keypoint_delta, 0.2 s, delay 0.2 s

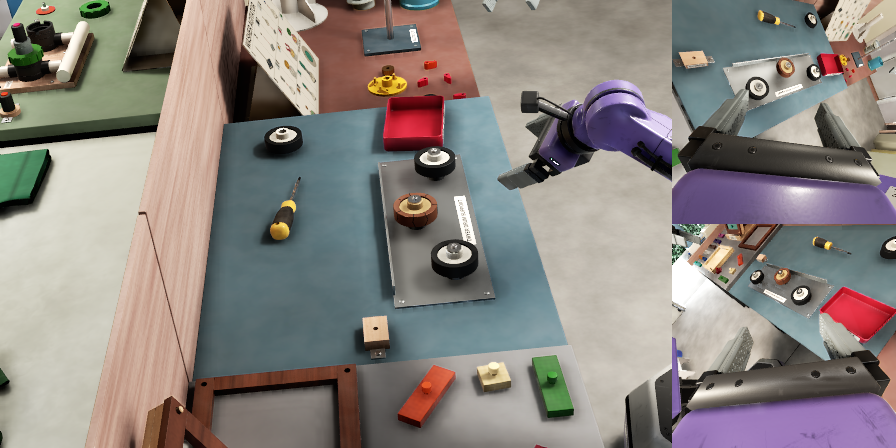R 260 853 1940, -46 51 -73, -74 24 63, 94. L 197 833 1335, -49 61 62, 52 -37 77, 94. Base. Camera 1123, -6 57 82, 99 10 0

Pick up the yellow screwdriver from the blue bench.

B507500505
